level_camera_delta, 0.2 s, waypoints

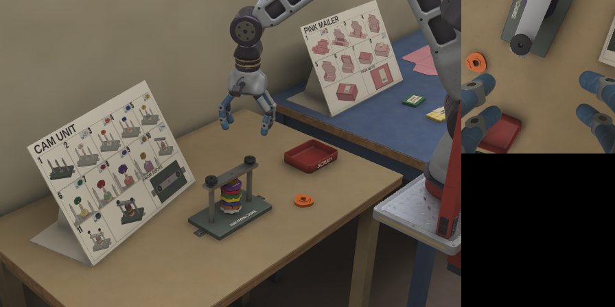R 44 758 1493, 0 100 0, -95 0 31, 80, tips 18 -48 147, 18 47 147, -18 47 147, -18 -47 147. Base. Camera 1746, 0 49 87, 100 -1 0

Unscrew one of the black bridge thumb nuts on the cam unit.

R468503453500521500501t500500500i500500500m500500500r500500500
